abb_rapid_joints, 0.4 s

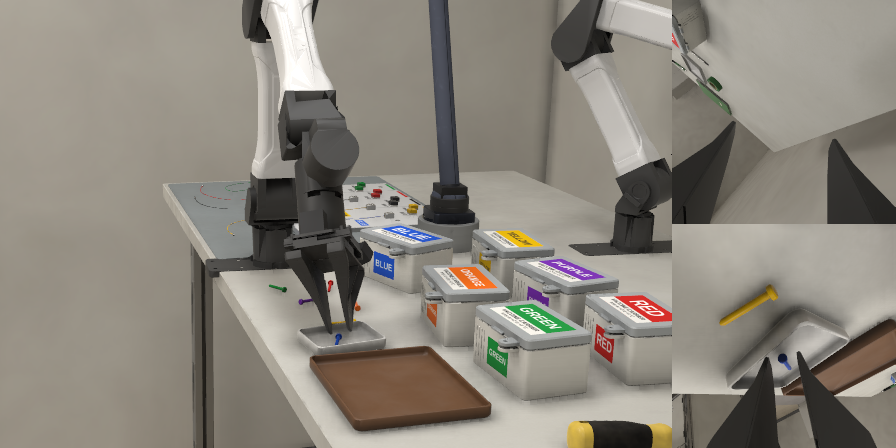R joints 2 -1 135 11 93 28, 403 -275 872, 58 -3 -81, 37 90 23, 21. L joints -38 -32 135 44 49 -3, 292 344 989, 73 -25 -63, -15 85 -51, 75. Camera 1541 -546 1283, -95 22 -24, 22 98 2
T_ROB_R: MoveAbsJ [2.2,-1.4,135.0,10.8,93.1,27.9], vmax, fine, tool0;
T_ROB_R: g_MoveTo 21.5;
T_ROB_L: MoveAbsJ [-38.2,-31.8,134.6,43.7,49.2,-3.2], vmax, fine, tool0;
T_ROB_L: g_MoveTo 75.0;

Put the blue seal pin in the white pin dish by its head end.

T_ROB_R: MoveAbsJ [2.5,-10.1,129.5,21.7,93.3,28.1], vmax, fine, tool0;
T_ROB_R: g_MoveTo 45.5;
